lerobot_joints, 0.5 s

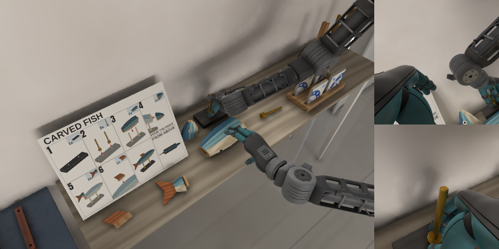R joints 21 5 -25 65 -28 -94 145, 556 -281 839, 40 -17 -90, -41 -91 -1, 17, tips 13 31 123, 24 62 125, 6 63 124, -10 40 60. L joints 4 13 -19 92 89 -42 -78, 522 11 981, 36 -61 -71, -34 62 -71, 96, tips 15 12 123, 21 -106 124, 4 -106 125, -13 -107 122. Torso joints 504. Base. Camera 761 550 1716, -9 -66 -75, -99 12 0
{"right_j1.pos": 21.3, "right_j2.pos": 5.0, "right_j3.pos": -25.5, "right_j4.pos": 64.7, "right_j5.pos": -28.4, "right_j6.pos": -94.5, "right_j7.pos": 144.6, "right_grip.pos": 17, "right_thumb_x.pos": 12.8, "right_thumb_y.pos": 30.6, "right_thumb_z.pos": 123.0, "right_index_x.pos": 23.7, "right_index_y.pos": 61.7, "right_index_z.pos": 124.5, "right_middle_x.pos": 5.8, "right_middle_y.pos": 62.6, "right_middle_z.pos": 123.6, "right_ring_x.pos": -10.1, "right_ring_y.pos": 40.2, "right_ring_z.pos": 59.8, "left_j1.pos": 4.4, "left_j2.pos": 12.9, "left_j3.pos": -19.3, "left_j4.pos": 92.3, "left_j5.pos": 89.0, "left_j6.pos": -41.8, "left_j7.pos": -78.5, "left_grip.pos": 100, "left_thumb_x.pos": 15.1, "left_thumb_y.pos": 12.0, "left_thumb_z.pos": 123.1, "left_index_x.pos": 21.1, "left_index_y.pos": -105.7, "left_index_z.pos": 124.2, "left_middle_x.pos": 4.0, "left_middle_y.pos": -106.3, "left_middle_z.pos": 125.3, "left_ring_x.pos": -12.5, "left_ring_y.pos": -106.9, "left_ring_z.pos": 121.6, "t1.pos": 504.1, "forward.pos": 0.0, "left.pos": 0.0, "turn_left.pos": 0.0}

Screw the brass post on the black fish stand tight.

{"right_j1.pos": 14.2, "right_j2.pos": 14.6, "right_j3.pos": -30.3, "right_j4.pos": 77.9, "right_j5.pos": -24.3, "right_j6.pos": -82.9, "right_j7.pos": 129.9, "right_grip.pos": 27, "right_thumb_x.pos": 12.9, "right_thumb_y.pos": 26.3, "right_thumb_z.pos": 123.1, "right_index_x.pos": 23.8, "right_index_y.pos": 67.1, "right_index_z.pos": 125.0, "right_middle_x.pos": 6.0, "right_middle_y.pos": 68.0, "right_middle_z.pos": 123.9, "right_ring_x.pos": -10.1, "right_ring_y.pos": 40.2, "right_ring_z.pos": 61.8, "left_j1.pos": 4.6, "left_j2.pos": 12.8, "left_j3.pos": -19.3, "left_j4.pos": 92.1, "left_j5.pos": 89.0, "left_j6.pos": -41.8, "left_j7.pos": -78.6, "left_grip.pos": 100, "left_thumb_x.pos": 15.0, "left_thumb_y.pos": 12.0, "left_thumb_z.pos": 123.1, "left_index_x.pos": 21.1, "left_index_y.pos": -105.7, "left_index_z.pos": 124.2, "left_middle_x.pos": 4.0, "left_middle_y.pos": -106.2, "left_middle_z.pos": 125.3, "left_ring_x.pos": -12.6, "left_ring_y.pos": -106.9, "left_ring_z.pos": 121.6, "t1.pos": 504.2, "forward.pos": -0.1, "left.pos": 0.0, "turn_left.pos": 0.0}
